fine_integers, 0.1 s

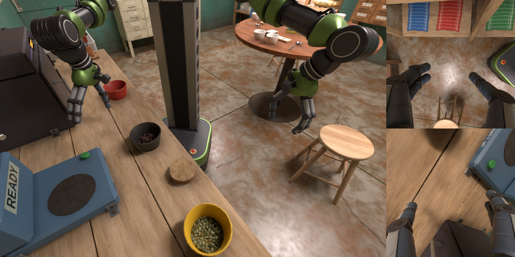R 581 -97 93, 34 -4 -94, 94 -5 35, 126, tips 0 -75 146, 12 74 147, -12 74 147. L 515 514 82, 28 -11 -95, -73 -66 -14, 73, tips 0 44 146, 12 -46 147, -12 -46 147. Camera 971 336 459, -70 -17 -70, -20 98 -3
58094,-9684,9267,20773,19592,3332,12610,0,-7485,14559,1151,7365,14673,-1152,7365,14673,51489,51449,8213,-28101,12799,-4759,7297,0,4419,14603,1152,-4589,14709,-1151,-4589,14709

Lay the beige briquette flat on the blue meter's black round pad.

58007,-9909,9441,20284,18787,4204,12610,0,-7483,14560,1152,7360,14675,-1151,7360,14675,54371,47205,8116,-28982,9870,-6067,8997,0,5365,14605,1152,-5271,14702,-1151,-5271,14702
